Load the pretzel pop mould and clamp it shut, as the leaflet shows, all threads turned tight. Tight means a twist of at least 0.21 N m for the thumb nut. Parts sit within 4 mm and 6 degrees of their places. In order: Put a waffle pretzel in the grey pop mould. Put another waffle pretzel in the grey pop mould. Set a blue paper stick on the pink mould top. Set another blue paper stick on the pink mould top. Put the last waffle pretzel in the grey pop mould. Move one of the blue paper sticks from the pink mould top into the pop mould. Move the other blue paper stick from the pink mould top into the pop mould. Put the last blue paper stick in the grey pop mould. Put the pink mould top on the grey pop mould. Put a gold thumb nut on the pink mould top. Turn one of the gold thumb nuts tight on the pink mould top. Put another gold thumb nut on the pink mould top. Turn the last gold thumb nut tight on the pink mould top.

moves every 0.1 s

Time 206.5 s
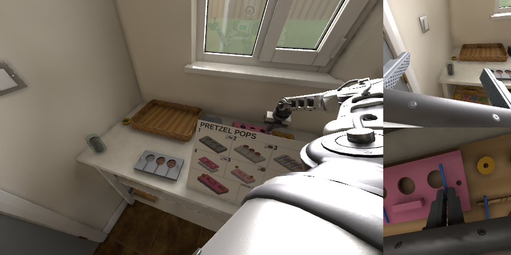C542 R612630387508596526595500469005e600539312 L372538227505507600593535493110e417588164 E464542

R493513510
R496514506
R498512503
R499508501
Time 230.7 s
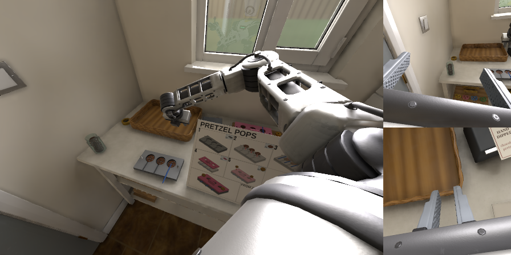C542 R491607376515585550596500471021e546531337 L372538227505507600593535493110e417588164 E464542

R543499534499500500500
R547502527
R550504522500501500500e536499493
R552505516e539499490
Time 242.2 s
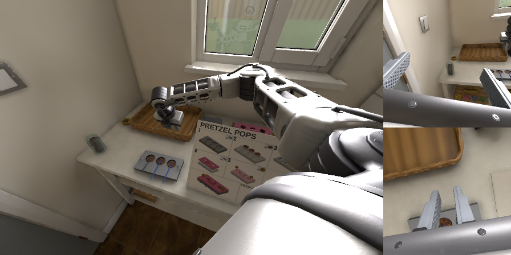C542 R483605363511594533595500468022e545538336 L372539227505507600593535493110e418588164 E464542

R541501536495502501500e533496498
R543503534495502501500e530496497
R544504532496502502500
R546505530496502502500
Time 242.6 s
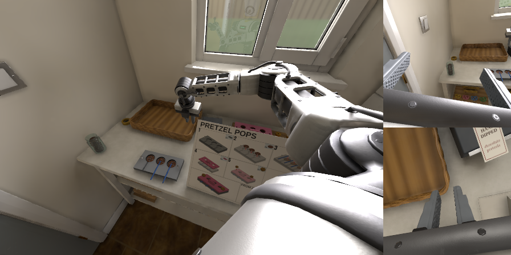C542 R502606378509596526594500466022e559537335 L372538227505507600593535493110e417588164 E464542

R547506527496501501500
R548506525496501501500
R550507522497501501500
R551508520497501501500
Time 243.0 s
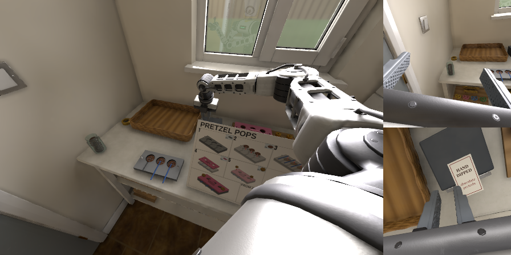C542 R523609388508598520593500464022e570538332 L372538227505507600593535493110e417588164 E464542

R552508518498501501500
R552509515498500501500
R553509512
R554509509501500499500
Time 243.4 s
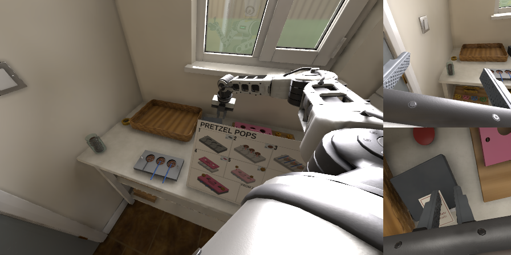C542 R545613395507598518593500464022e579539328 L372538227505507600593535493110e417588164 E464542

R554509506502499499500
R555509503502499499500
R555509499502499500500
R555509495502499500500
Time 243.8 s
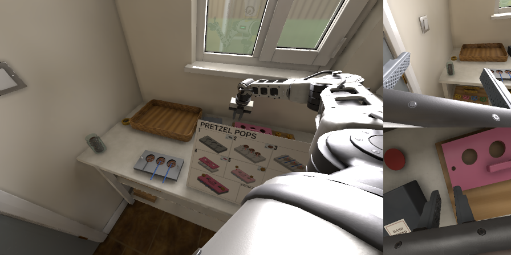C542 R569617395507598521594500465022e589539322 L372538227505507600593535493110e417588164 E464542

R554509490502499499500
R553509487502499499500
R551508482502499499500
R550508478501499499500
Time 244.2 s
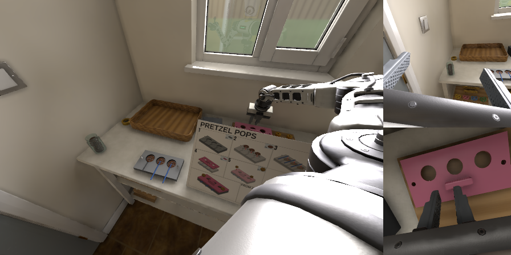C542 R592621389508597524594500467022e598537314 L372538227505507600593535493110e417588164 E464542

R547507472501499499500
R545507468501499499500
R541506464501499500500
R537505461501499500500e520488469
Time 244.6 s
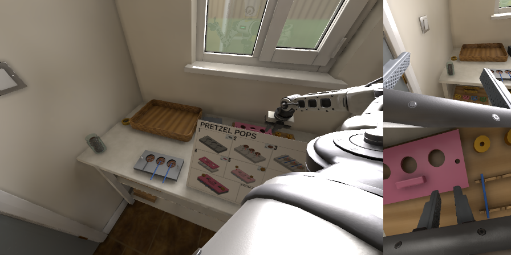C542 R610624375509596525595500468022e607531303 L372538227505507600593535493110e417588164 E464542

R531504459e518489467
R524504460501500500500
R516503466
R509503475
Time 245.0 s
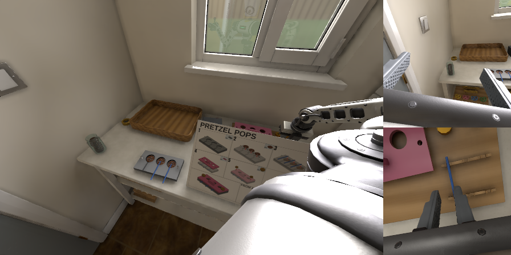C542 R620625360509596527595500469022e614527290 L372539227505507600593535493110e418588164 E464542

R504501488
R502500496
hold
hold
R500510501
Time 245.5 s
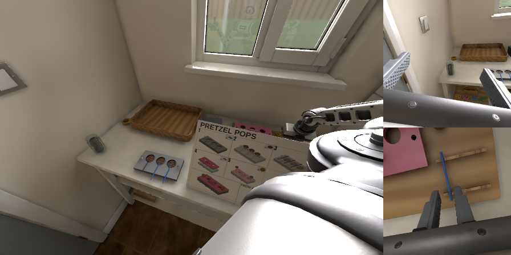C542 R620625357509596526595500469022e614526288 L372539227505507600593535493110e418588164 E464542

R501519502
R501522503
R501520502
R500517501
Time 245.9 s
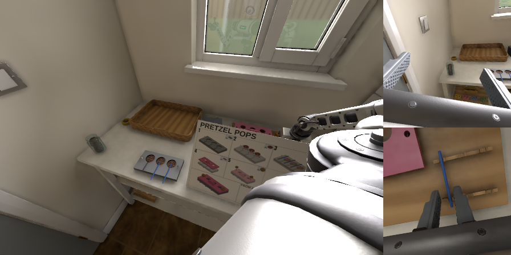C542 R621634358509596526595500469022e612529294 L372539227505507600593535493110e417588164 E464542

R500514500
R500511500
R500508500
hold
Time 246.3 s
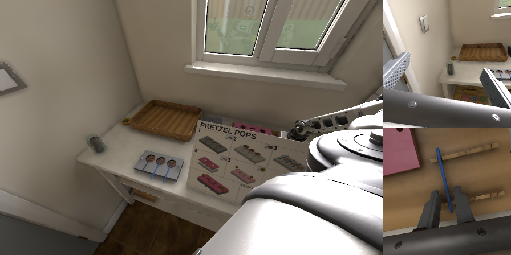C542 R621639358509596526595500468022e610531298 L372539227505507600593535493110e418588164 E464542

hold
hold
R500500500500500500485
hold
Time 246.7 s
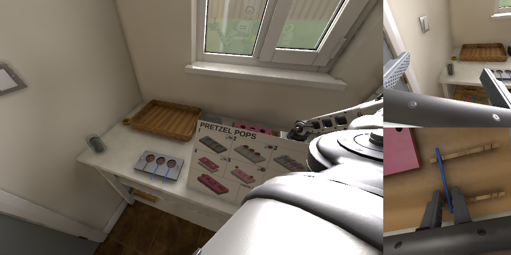C542 R621639358509596526595500468004e610531298 L372539227505507600593535493110e418588164 E464542

hold
hold
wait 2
R500492500
R500482501
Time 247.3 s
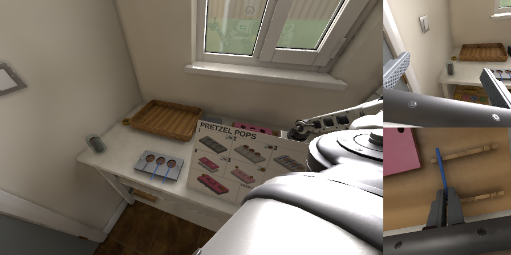C542 R621637358509596526595500469005e611530297 L372539227505507600593535493110e418588164 E464542

R497471508e507493485
R492466518e505496489
R484471531499501500500e498503505
R476481541
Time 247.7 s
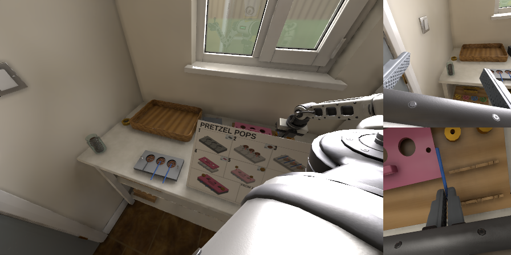C542 R616624368509596526595500468005e612529294 L372539227505507600593535493110e417588165 E464542

R467490544499502501500
R463494540
R459495535499502500500
R455495531499503500500
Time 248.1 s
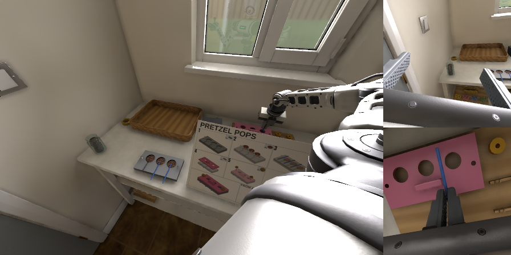C542 R599621384509597524594500465005e604534307 L372539227505507600593535493110e418588164 E464542

R452494527500503500500
R450493522500503500500
R448492517499503500500
R447492513499503501500
